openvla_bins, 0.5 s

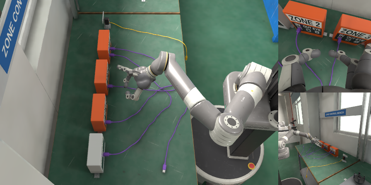R -66 -12 1424, -67 45 59, -18 -87 45, 22, tips 0 -24 158, 30 125 157, 0 21 161, -30 125 157. Camera 2192, 1 -50 -87

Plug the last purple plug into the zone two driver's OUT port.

174 200 89 134 93 67 37 128 128 128 128 128 128 128 128 128 128 128 128
